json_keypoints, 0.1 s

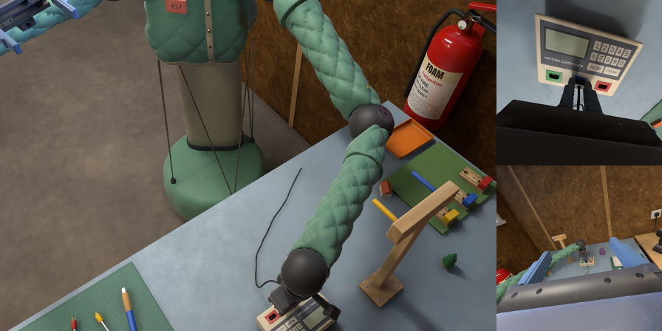R 636 -199 568, 66 75 -7, 74 -67 -7, 110. L 955 266 60, -7 -5 -100, 60 -80 0, 17. Camera 1291 169 1029, -60 0 -80, 0 100 0
{"right": {"points": [556.4, -288.8, 576.9, 587.5, -156.0, 573.3, 684.1, -242.4, 563.5]}, "left": {"points": [962.9, 272.0, 179.8, 965.9, 251.3, 60.2, 943.9, 280.9, 60.2]}}

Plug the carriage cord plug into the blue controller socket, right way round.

{"right": {"points": [556.1, -288.9, 576.8, 587.2, -156.1, 573.0, 683.8, -242.5, 563.5]}, "left": {"points": [963.5, 272.0, 180.2, 973.2, 242.2, 60.5, 937.5, 290.3, 60.7]}}
